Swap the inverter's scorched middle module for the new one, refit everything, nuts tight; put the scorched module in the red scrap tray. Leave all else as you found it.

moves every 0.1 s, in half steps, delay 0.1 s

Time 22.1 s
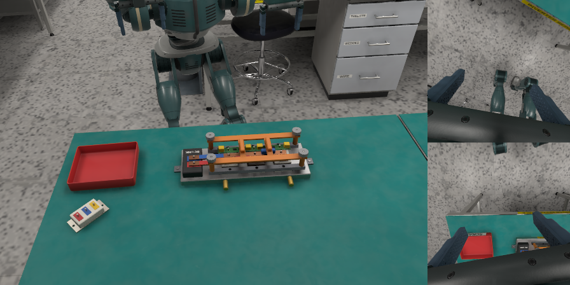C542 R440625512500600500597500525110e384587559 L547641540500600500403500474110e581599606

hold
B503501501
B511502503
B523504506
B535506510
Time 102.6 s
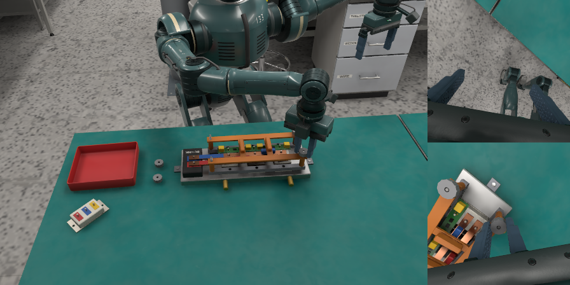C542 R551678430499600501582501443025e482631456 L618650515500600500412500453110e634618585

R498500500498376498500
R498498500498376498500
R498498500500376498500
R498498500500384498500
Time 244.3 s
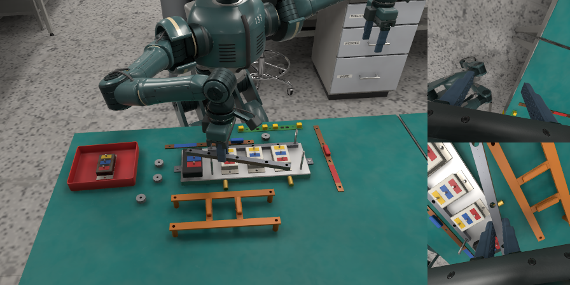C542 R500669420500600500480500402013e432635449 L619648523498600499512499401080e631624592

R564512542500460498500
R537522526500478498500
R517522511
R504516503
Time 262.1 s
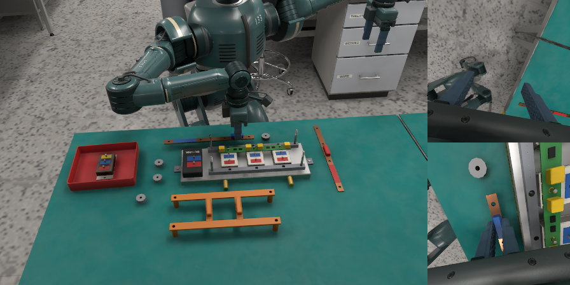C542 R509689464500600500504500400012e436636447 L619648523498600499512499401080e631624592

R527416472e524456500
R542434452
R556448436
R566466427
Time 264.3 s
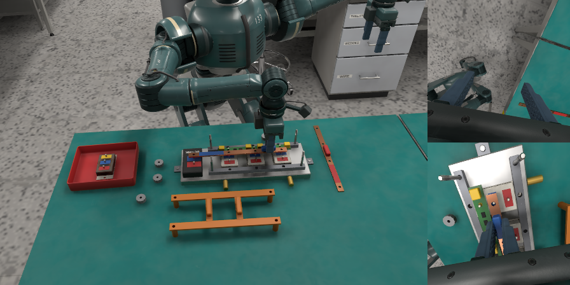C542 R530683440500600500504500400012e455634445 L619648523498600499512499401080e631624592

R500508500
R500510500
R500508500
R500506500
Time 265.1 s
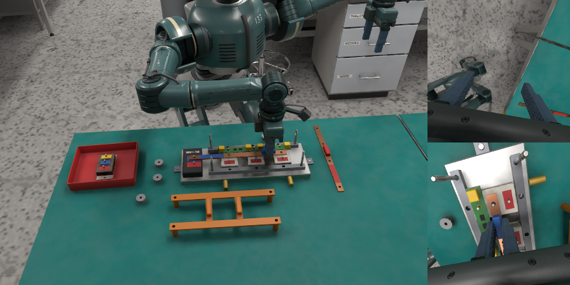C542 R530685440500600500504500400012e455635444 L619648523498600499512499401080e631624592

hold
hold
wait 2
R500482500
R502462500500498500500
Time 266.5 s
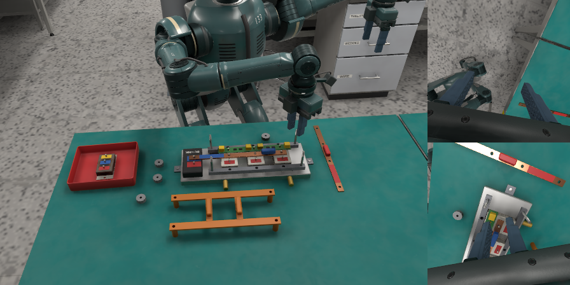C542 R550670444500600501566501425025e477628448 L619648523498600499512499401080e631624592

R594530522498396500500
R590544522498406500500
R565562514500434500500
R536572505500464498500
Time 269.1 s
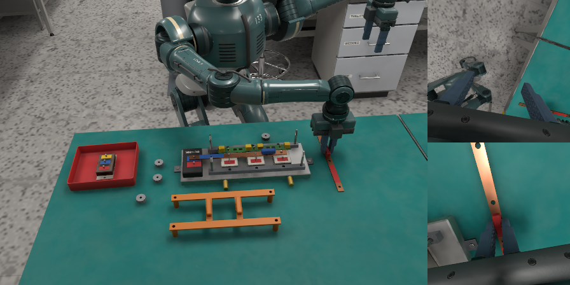C542 R574696450500600500600500504012e500641457 L619648523498600499512499401080e631624592

R500424500
R496402501
R482404497498510500500
R461420490500524500500
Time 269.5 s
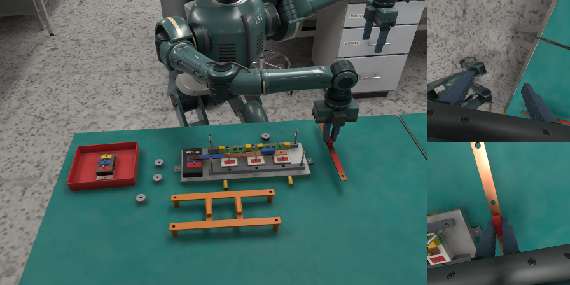C542 R574682450500600500600500504012e500634457 L619648523498600499512499401080e631624592

R430442479500546500500
R405458473500564500500
R389476471502578500500
R387486471502584500500
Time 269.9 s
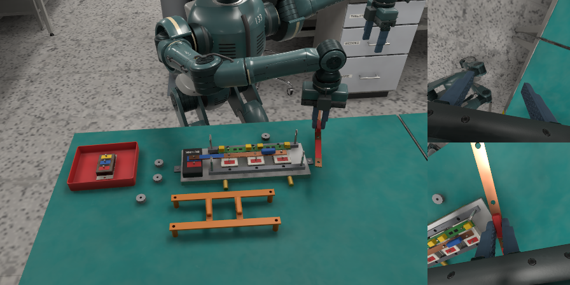C542 R561669446501600499597499474012e487627452 L619648523498600499512499401080e631624592

R387492469502588502500
R385492468502590502500
R385496468502588500500
R387500471500584500500e393500500
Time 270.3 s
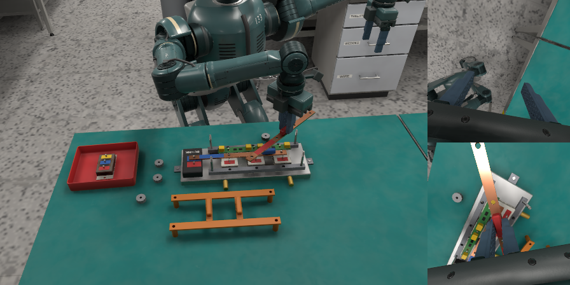C542 R537666440500600500563500422012e464627446 L619648523498600499512499401080e631624592

R393514472500574502500e398504507
R405530475502562502500
R436550482502540500500
R467564491500520500500
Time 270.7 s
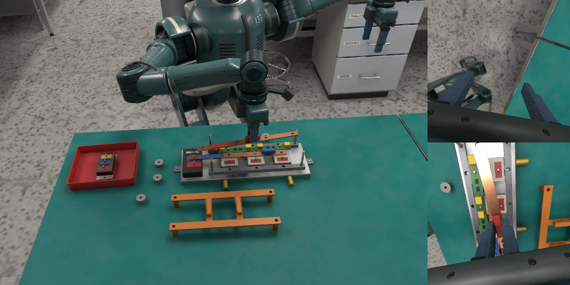C542 R515669434500600500514500401012e443629447 L619648523498600499512499401080e631624592

R490556497500508502500
R498538500
R500518500500500500500
hold
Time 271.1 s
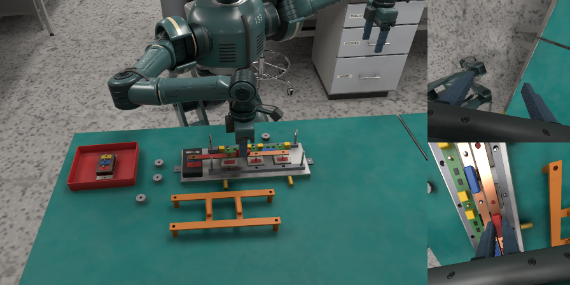C542 R511680433500600500504500400012e438634447 L619648523498600499512499401080e631624592

hold
hold
R500500500
R500504500
R500508500
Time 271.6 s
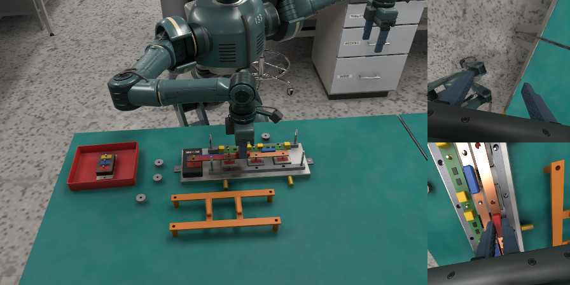C542 R511681433500600500504500400012e438634447 L619648523498600499512499401080e631624592

R500508500
R500508500
R500508500
R500508500
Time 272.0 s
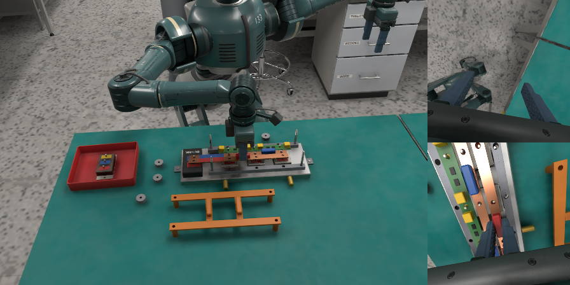C542 R511683433500600500504500400012e437635447 L619648523498600499512499401080e631624592

R500508500
R500510500
R500508500
R500506500
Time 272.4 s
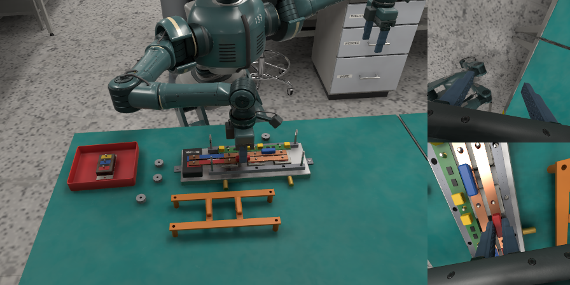C542 R511685433500600500504500400012e437636447 L619648523498600499512499401080e631624592

R500502500
hold
hold
R500500500500500500513
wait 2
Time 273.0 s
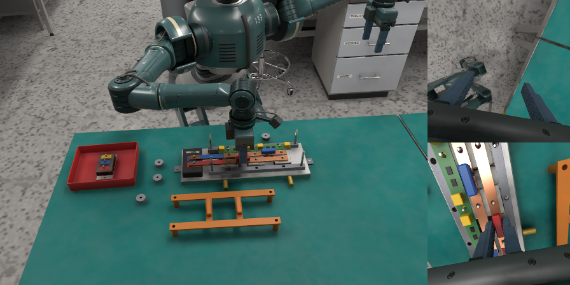C542 R511685433500600500504500400020e437636447 L619648523498600499512499401080e631624592

R500498500
hold
hold
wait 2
R500486500
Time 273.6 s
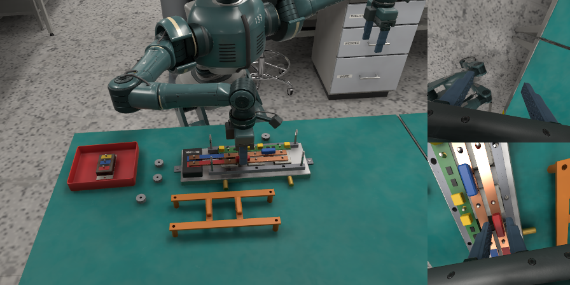C542 R511685433500600500504500400025e437636447 L619648523498600499512499401080e631624592

R499470496500504500500
R493460479500520500500
R486460457500540500540
R477468436500566500540
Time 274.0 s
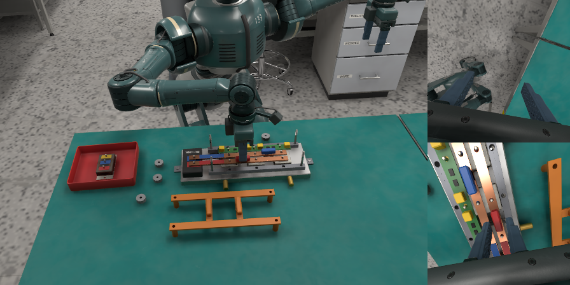C542 R510680431500600500499500400025e437634447 L619648523498600499512499401080e631624592

R473478423500586500540e500486502
R472490421500596500540e504488501
R473496423500598500540e508492499
R473502423500598500540
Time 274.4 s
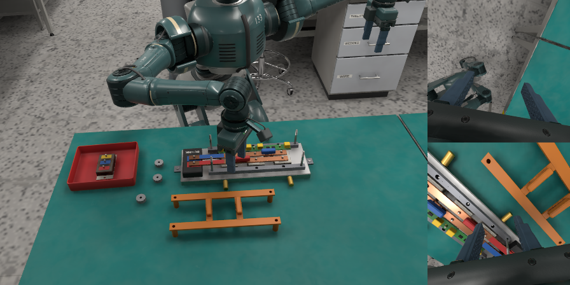C542 R505675417500600500445500417055e438631447 L619648523498600499512499401080e631624592

R473506423500596500537
R473518423500590500500
R475526427500578500500
R483532449500552500500
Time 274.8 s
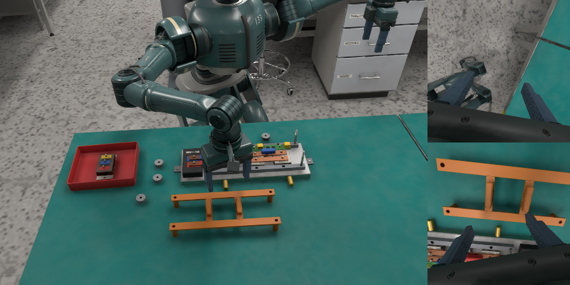C542 R499676401500600501404500471091e441632447 L619648523498600499512499401080e631624592

R492530474498524502500
R497518491498506502500
hold
hold
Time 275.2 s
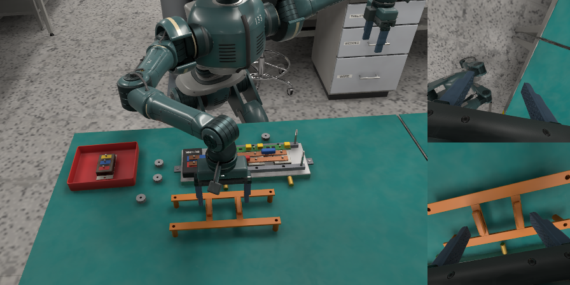C542 R497682393500600500400500496101e444634446 L619648523498600499512499401080e631624592

hold
R500506500
R500512500
R500520500
R500522500
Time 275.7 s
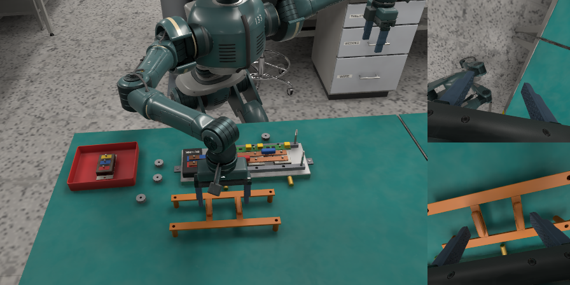C542 R497683394500600500400500495101e443635446 L619648523498600499512499401080e631624592

R500520500500502498500
R500516500
R500508500500500500500
hold
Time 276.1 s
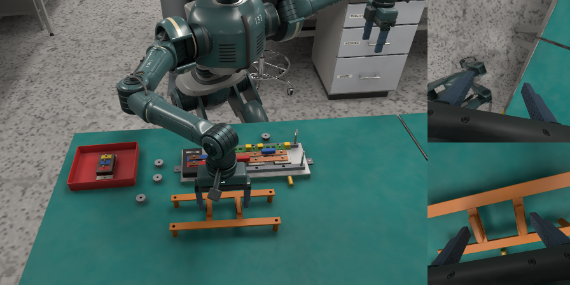C542 R497687394500600500400500496101e443636446 L619648523498600499512499401080e631624592

hold
R500500500500500500475
hold
hold
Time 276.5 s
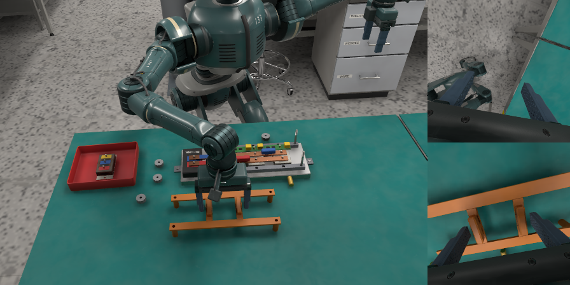C542 R497688394500600500400500495098e443637446 L619648523498600499512499401080e631624592

hold
hold
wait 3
R500480502
R505460509
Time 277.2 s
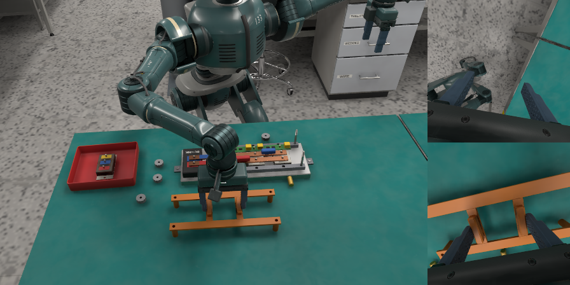C542 R497688394500600500400500495086e443637446 L619648523498600499512499401080e631624592

R517436533
R529426559
R539428579
R543440589
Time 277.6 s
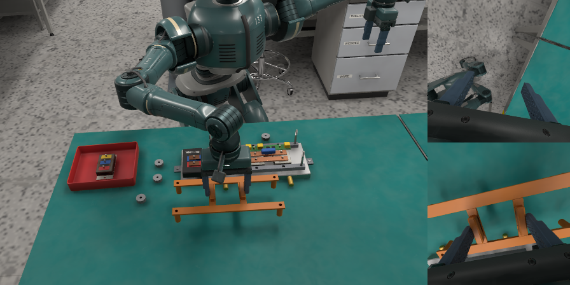C542 R500677400500600499400500496086e442632446 L619648523498600499512499401080e631624592

R546448594e503470505
R548450596
R548456598
R550462599502500500500
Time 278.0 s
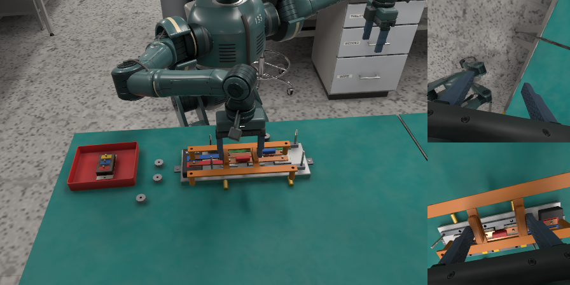C542 R510665419500600499400500496086e442626447 L619648523498600499512499401080e631624592

R545480588
R538498572
R522516544
R509524520
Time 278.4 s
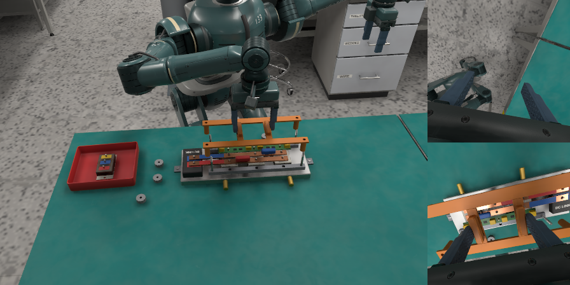C542 R518660435500600499400500496086e447623447 L619648523498600499512499401080e631624592

R503518505
hold
hold
hold
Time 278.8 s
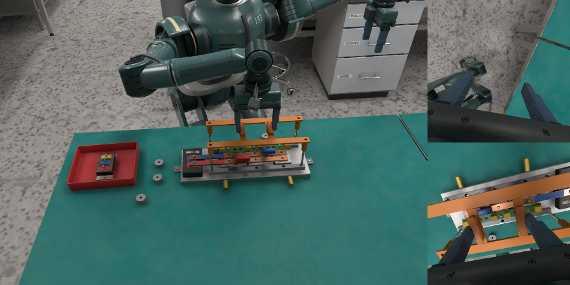C542 R520664439500600500400500496086e447624447 L619648523498600499512499401080e631624592

hold
R500502500
R500506500
R500508500
R500508500
R500508502
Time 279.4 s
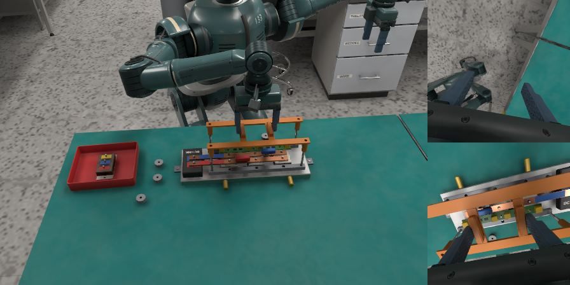C542 R520665439500600500400500496086e447625447 L619648523498600499512499401080e631624592

R500510502
R500510500
R500510500
R500510500
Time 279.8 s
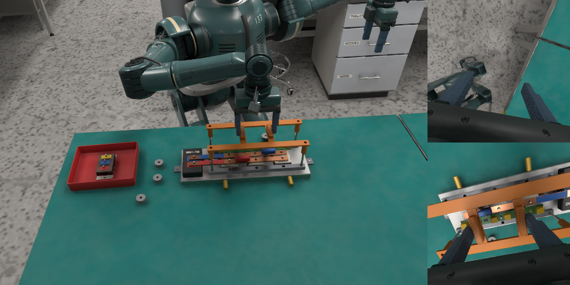C542 R520667440500600500400500496086e447626447 L619648523498600499512499401080e631624592

R500510500
R500510500
R500510500
R498510500
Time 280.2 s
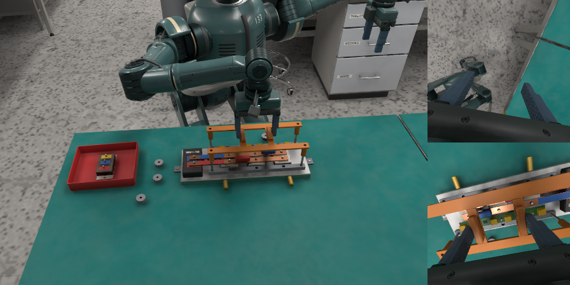C542 R520669440500600500400500496086e447627447 L619648523498600499512499401080e631624592

R500510500
R500510500
R500508500
R500508500
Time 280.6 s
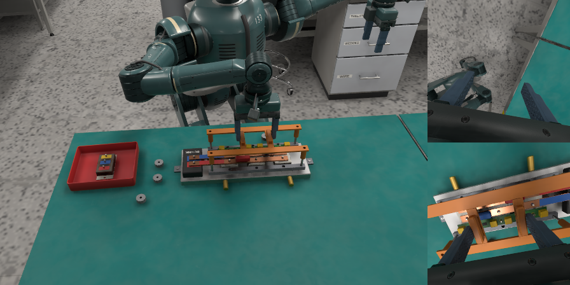C542 R520672440500600500400500496086e446628446 L619648523498600499512499401080e631624592

R500510500
R500510500
R500510500
R500510500
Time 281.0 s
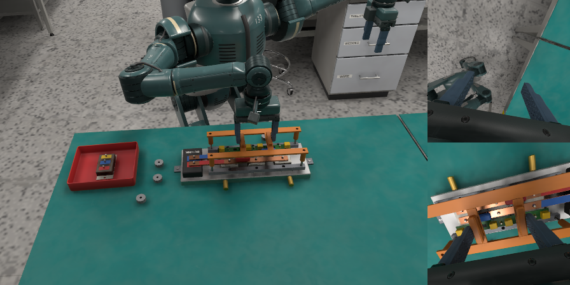C542 R520674439500600500400500496086e446629446 L619648523498600499512499401080e631624592

R500510500
R500510500
R500510500
R500510500
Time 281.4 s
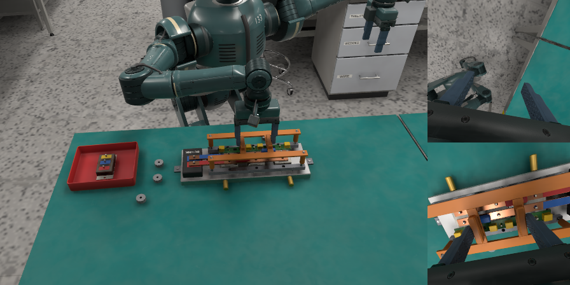C542 R520676439500600500400500496086e446630446 L619648523498600499512499401080e631624592

R500510500
R500508500
R500506500
R500504500
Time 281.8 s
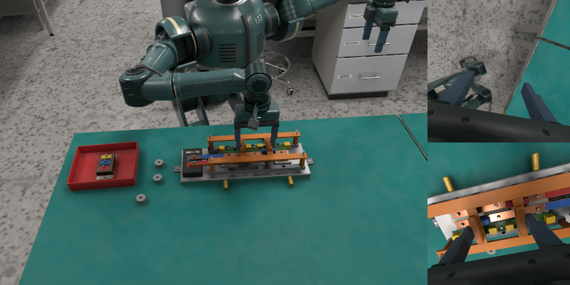C542 R520678439500600500400500496086e446631446 L619648523498600499512499401080e631624592

R500502500500500500500
hold
hold
R500502500500500500515
R500500500
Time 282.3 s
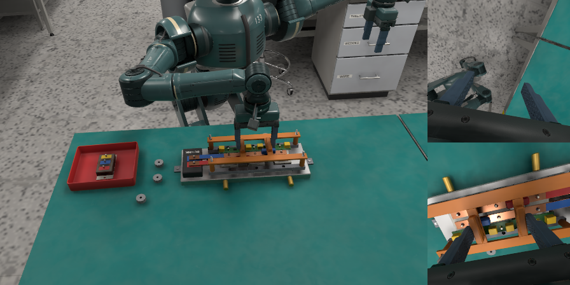C542 R520679439500600500400500496087e446631446 L619648523498600499512499401080e631624592

hold
hold
hold
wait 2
R500484500e502486502
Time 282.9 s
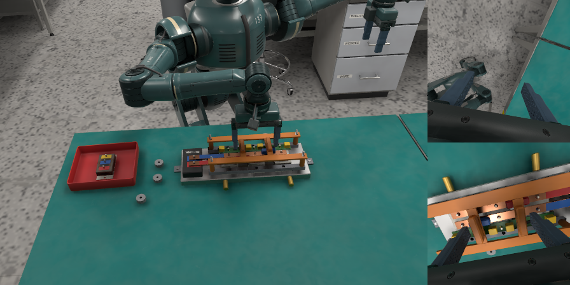C542 R520679439500600500400500496101e446631446 L619648523498600499512499401080e631624592

R498466502
R488450502500494500500
R472446500500488500500
R443458499500474500500
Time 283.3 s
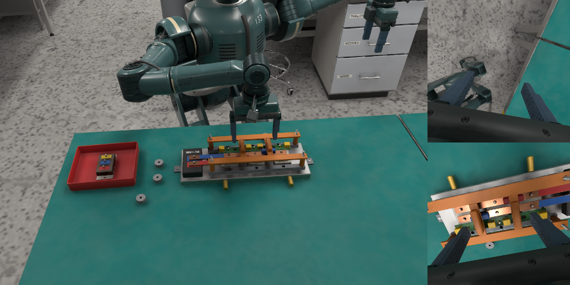C542 R518671440500600500400500493101e445628447 L619648523498600499512499401080e631624592

R417476501500462500460
R400496503500450500460
R396508502500444500460
R394514502500438500460
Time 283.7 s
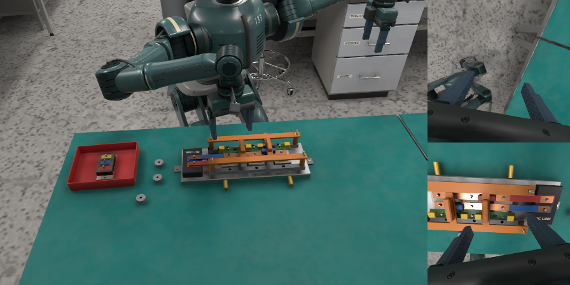C542 R501667440501600499407501464086e431628450 L619648523498600499512499401080e631624592

R394518504500434502460
R394518504500432502465
R394518502500432502500
R397520500500436500500
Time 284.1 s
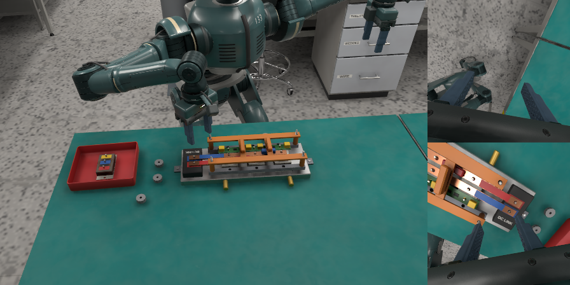C542 R479671441501600500433500426050e411635460 L619648523498600499512499401080e631624592

R398524503500438500500
R400534503500442502500
R409544502500450502500
R433558502500464500500
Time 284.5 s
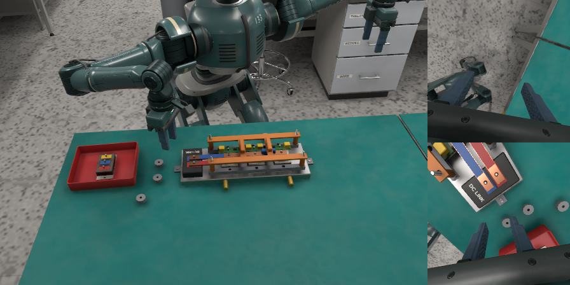C542 R457677441500600500470500404037e395640475 L619648523498600499512499401080e631624592

R460566500500478500500
R482560499500490502500
R496544499
R500524500500500500500
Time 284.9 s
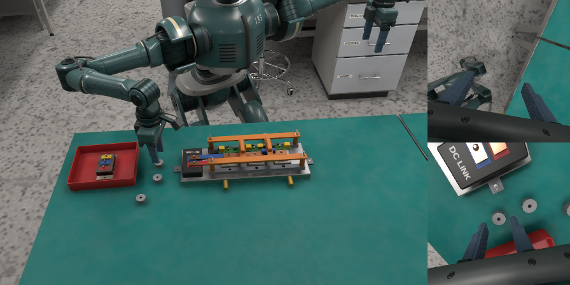C542 R450689442500600500484500401037e389643484 L619648523498600499512499401080e631624592

hold
R500500500
hold
hold
R500506500
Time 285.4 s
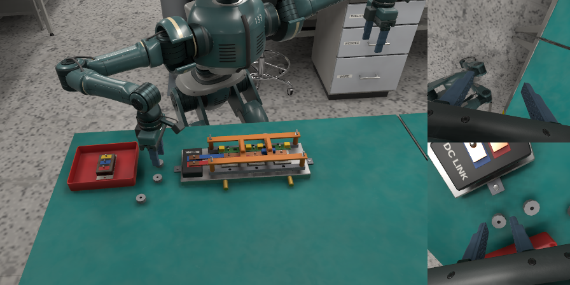C542 R450691442500600500484500401037e389643485 L619648523498600499512499401080e631624592

R500512500
R498518500
R498522500
R500520500
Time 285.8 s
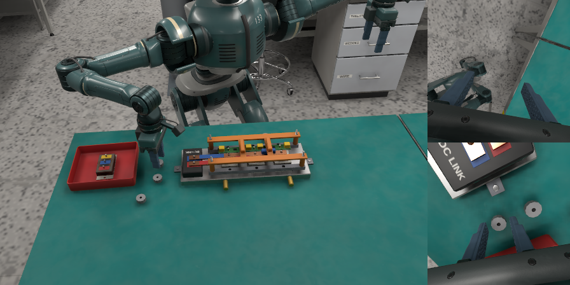C542 R450694441500600500484500401037e389643485 L619648523498600499512499401080e631624592

R500516500
R500508500
hold
R500500500
